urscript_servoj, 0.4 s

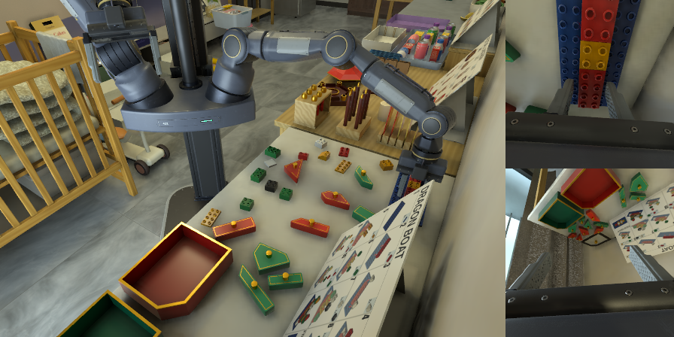R joints -13 13 27 100 -48 51 45, 494 -52 437, 63 12 -77, -19 98 0, 110. L joints 49 68 14 29 -22 68 -75, 525 632 45, 10 -7 -99, 56 83 0, 44. Torso joints 544. Base. Camera 1154 158 692, -78 4 -63, 8 100 -3
servoj([-0.2263, 0.2227, 0.4645, 1.7424, -0.8449, 0.8976, 0.7878]) # right
rq_move(0) # right
servoj([0.8474, 1.1873, 0.2503, 0.5132, -0.3823, 1.1900, -1.3068]) # left
rq_move(152) # left
set_torso([0.544])
set_base([0.000, 0.000, 0.0000])

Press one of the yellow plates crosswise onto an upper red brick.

servoj([-0.2260, 0.2220, 0.4642, 1.7445, -0.8454, 0.8959, 0.7888]) # right
servoj([0.8568, 1.0348, 0.2676, 0.6994, -0.4135, 1.1602, -1.1333]) # left
set_base([0.000, 0.000, -0.0001])
